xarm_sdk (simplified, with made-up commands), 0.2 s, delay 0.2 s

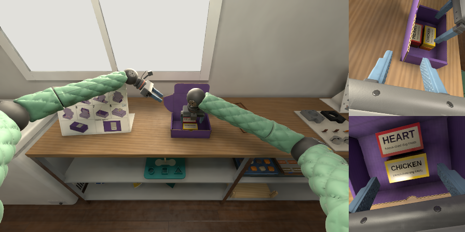R 759 -101 919, 26 0 -97, -1 -100 0, 101. L 870 86 1011, -4 -77 -64, -100 2 4, 50. Base. Head 0 40. Camera 151 1 1479, 76 0 -65, 0 -100 0
right.set_servo_cartesian([758.5, -101.4, 918.7, -179.8, -15.2, -0.6])
right.set_gripper_position(784)
left.set_servo_cartesian([869.6, 86.0, 1010.9, 176.4, -50.1, -88.1])
left.set_gripper_position(387)
base.move(0.0, 0.0, 0.0)
head.move(-0.1, 40.1)

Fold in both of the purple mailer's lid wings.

right.set_servo_cartesian([772.1, -133.7, 979.3, -178.1, -17.1, 12.1])
right.set_gripper_position(507)
left.set_servo_cartesian([869.4, 85.9, 1011.0, 176.4, -50.0, -88.1])
base.move(0.0, 0.1, 0.0)
head.move(0.1, 40.0)
